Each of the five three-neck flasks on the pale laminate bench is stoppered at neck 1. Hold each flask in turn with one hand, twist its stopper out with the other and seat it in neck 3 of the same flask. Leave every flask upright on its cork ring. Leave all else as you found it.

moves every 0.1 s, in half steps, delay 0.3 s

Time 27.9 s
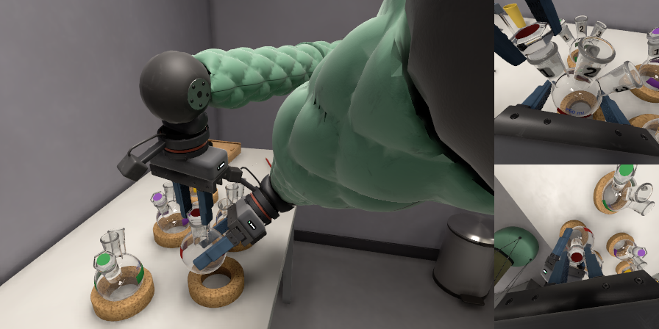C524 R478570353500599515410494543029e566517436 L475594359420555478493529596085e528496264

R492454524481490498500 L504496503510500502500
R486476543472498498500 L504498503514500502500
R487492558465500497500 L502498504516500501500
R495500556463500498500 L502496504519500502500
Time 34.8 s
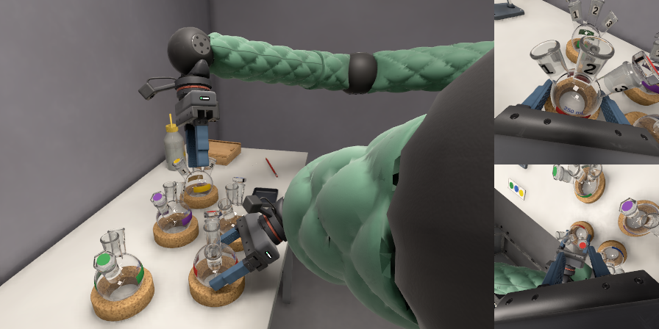C524 R476559379504591459452538579043e581529466 L480605361416551485482500598085e527510261

R501490497 L509492500
R495484494 L516486501
R485474488506504499500 L531472504
R475468481512508496500 L549458509
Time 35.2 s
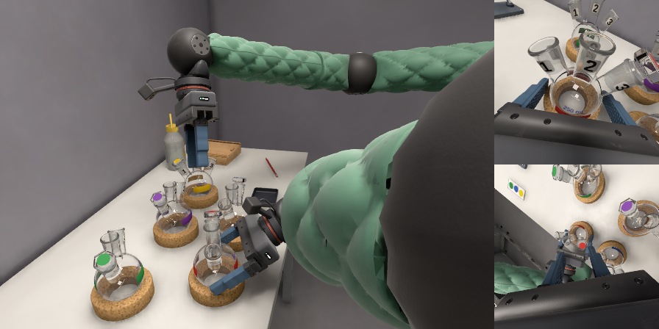C524 R476559379504591459452538579043e581529466 L480606361416552485482500598102e527511261

R470460477516512496500 L562438512501498497500
R471460479518514495500 L561418510503496492500
R471460479520514495500 L544404507503494487500e504454491
R471460479520512495500 L514396506504494485500e507446487
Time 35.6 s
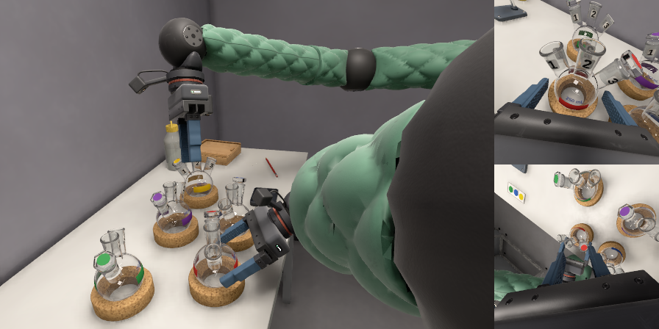C524 R472555376504592462455535582043e578524461 L486601362416552485482500598102e527508261

R471460479520512495500 L470412504504492482500
R471458479520514495500 L428444498504492482500
R471462479520514495500 L401478494504492482500
R470460479518512495500 L387496494504494482500
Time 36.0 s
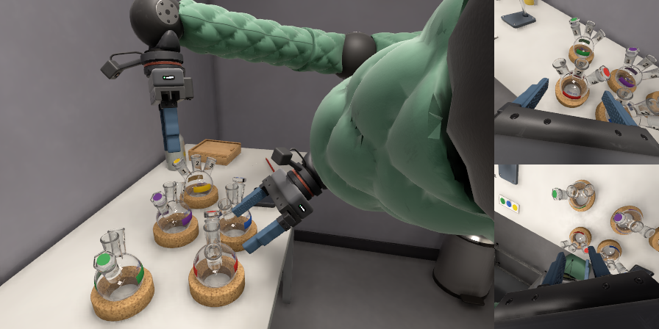C524 R465547372505597475465525590043e571514450 L494582364420558484479499598102e528498258

R470460481518512495500 L391510492504494482500
R473458482521514496500 L394522490505494484500e493534517
R477458480519512497500 L409536488504494487500e492538524
R479460481513508498500 L428544487503496492500
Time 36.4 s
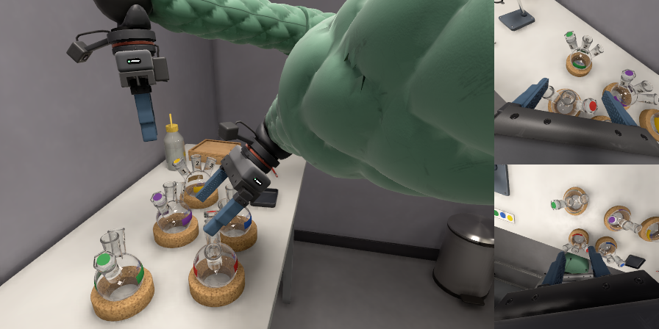C524 R458540367508599487475514596043e565505434 L475576363430569481474499596102e529496255

R485470488508506498500 L450544489
R495482494 L470532493
L487516497
L498506501
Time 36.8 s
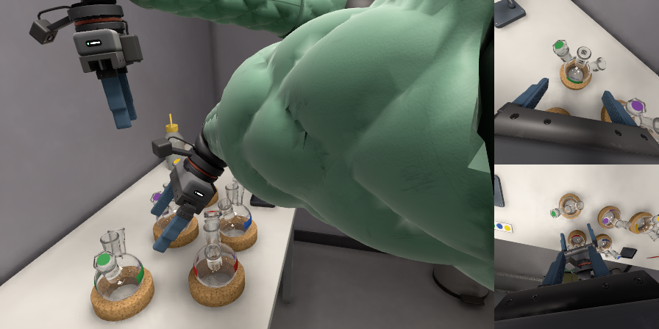C524 R452532363510599499483503598043e562496416 L455583360439577480469500595102e528501256

hold
L503498501
hold
hold
